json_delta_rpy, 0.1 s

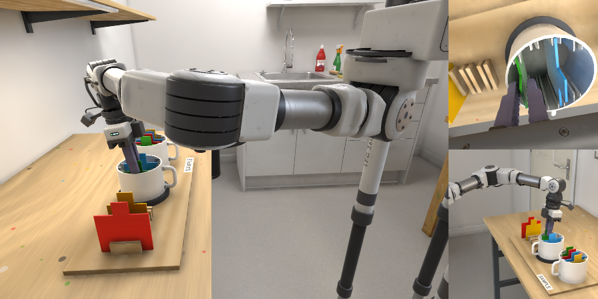R 748 -121 118, -14 1 -99, 1 -100 -1, 12. Base. Camera 544 486 412, -3 -92 -39, -100 4 -2

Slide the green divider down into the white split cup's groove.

{}
